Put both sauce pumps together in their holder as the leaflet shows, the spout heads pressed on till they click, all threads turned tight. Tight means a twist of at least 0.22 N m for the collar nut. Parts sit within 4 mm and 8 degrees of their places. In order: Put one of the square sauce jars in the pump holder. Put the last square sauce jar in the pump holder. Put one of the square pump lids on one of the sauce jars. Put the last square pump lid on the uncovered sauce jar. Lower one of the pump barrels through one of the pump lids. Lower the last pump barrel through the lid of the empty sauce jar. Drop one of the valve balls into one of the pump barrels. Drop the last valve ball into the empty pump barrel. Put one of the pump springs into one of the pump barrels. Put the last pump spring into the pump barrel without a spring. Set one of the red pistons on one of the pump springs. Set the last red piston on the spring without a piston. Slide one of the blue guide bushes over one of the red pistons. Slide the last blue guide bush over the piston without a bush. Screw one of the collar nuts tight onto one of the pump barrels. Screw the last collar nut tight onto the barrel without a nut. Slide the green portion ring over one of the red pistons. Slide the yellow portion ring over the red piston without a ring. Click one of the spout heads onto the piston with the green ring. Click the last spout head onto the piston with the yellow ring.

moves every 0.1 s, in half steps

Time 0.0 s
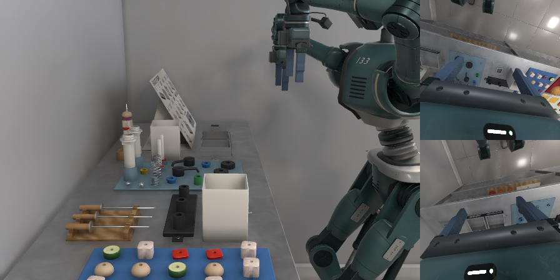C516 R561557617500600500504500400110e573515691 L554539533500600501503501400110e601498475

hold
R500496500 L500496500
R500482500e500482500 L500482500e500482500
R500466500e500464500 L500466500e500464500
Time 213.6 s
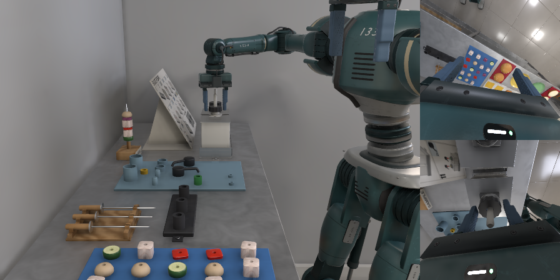C516 R502577618500600500596500528056e568520656 L557517421500600501528500404110e623491399

R500500500500386500500
R500500500500386500500
R500500500500384500500
R500500500499384499500
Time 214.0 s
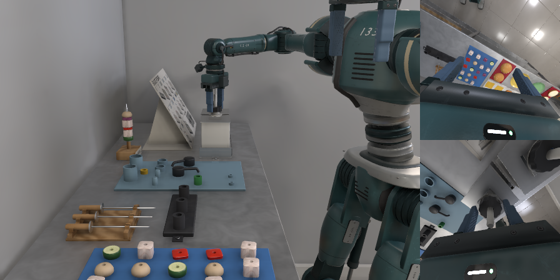C516 R502577618500600500554500584056e568520656 L557517421500600501528500404110e623491399

R500500500499386499500
R499500501500386500500
R500500500499384501500
R500500500500384500500
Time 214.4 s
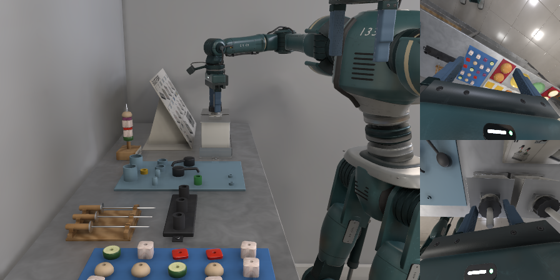C516 R502577618500600500465500594056e568519656 L557517421500600501528500404110e623491399

R500500500500384500500
R500500500499386499500
R500500500499386499500
R500500500500386500500e500508500 Le500498500
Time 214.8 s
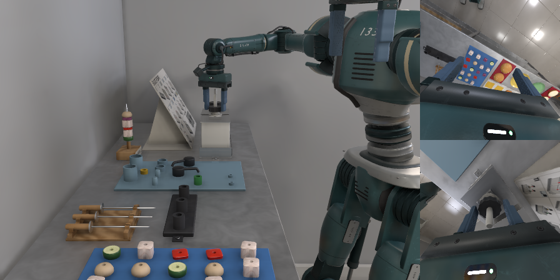C516 R502577618500600500408501538056e568519656 L557517421500600501528500404110e623491399

R500500500500384500500
R500498500500382500500
R501502501499382499500
R500500500499384499500
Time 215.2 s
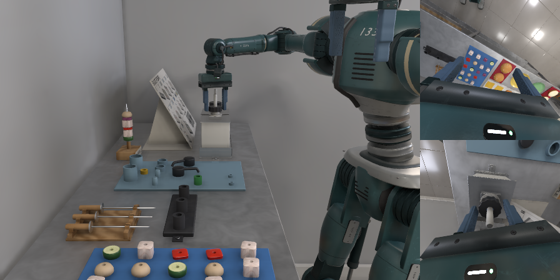C516 R502577618500600500409500458056e568520656 L557517421500600501528500404110e623491399

R500500500500386500500
R500500500500386500500
R500500500500386500500
R500500500499386499500
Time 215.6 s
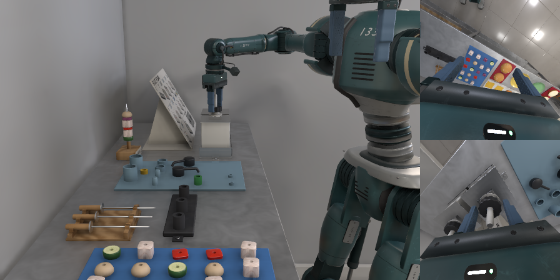C516 R502577618500600500459500409056e568520656 L557517421500600501528500404110e623491399

R500500500499384499500
R500500500500392500500
R500500500500430500500
hold
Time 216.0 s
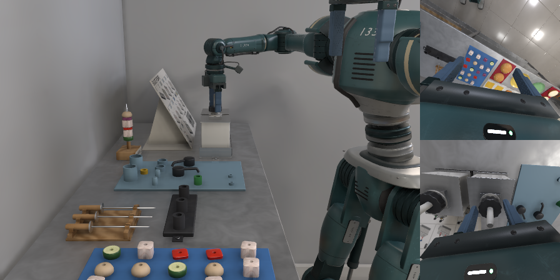C516 R502577618500600500530499404056e568520656 L557517421500600501528500404110e623491399

R500500500500496500500
hold
R500500500500500500485
hold
hold
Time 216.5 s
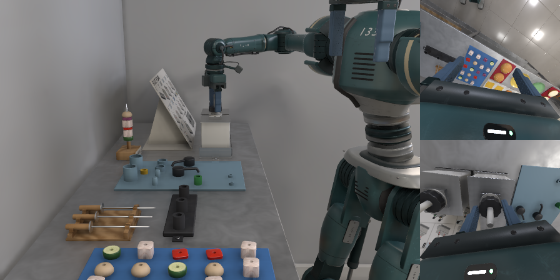C516 R502577618500600500530499405045e568520656 L557517421500600501528500404110e623491399

hold
R500500500500508500500
R500500500500546500500
R500500500500588500500
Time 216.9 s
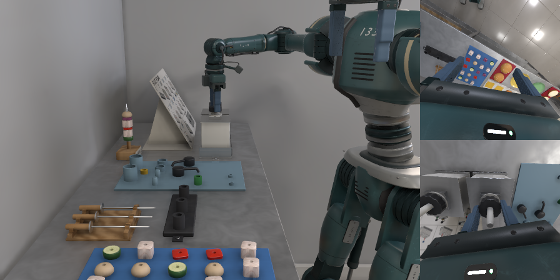C516 R502577618500600500518499402045e568520656 L557517421500600501528500404110e623491399

R500500500500610500500
R501500499501614501500
R501500499501616501500
R501500499500614500500
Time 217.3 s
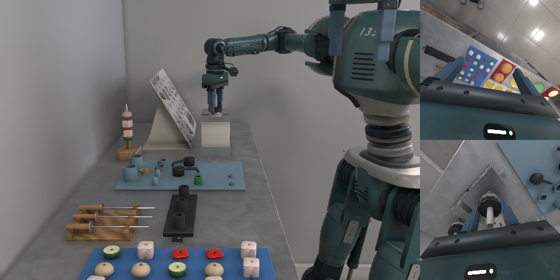C516 R502577618500600500442500419045e568519656 L557517422500600501528500404110e623491399

R500502500500616500500
R500502500500616500500
R500500500500616500500
R500502500500614500500
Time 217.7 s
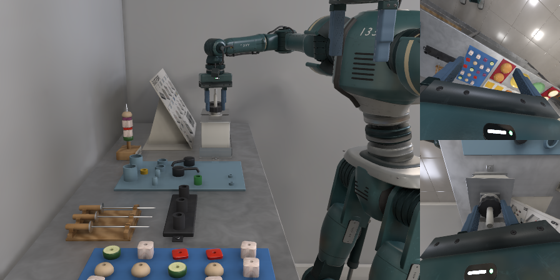C516 R502578618500600500403500477045e568519656 L557517421500600501528500404110e623491399

R500502500500614500500
R500500500500614500500
R500500500500616500500
R500500500501616499500
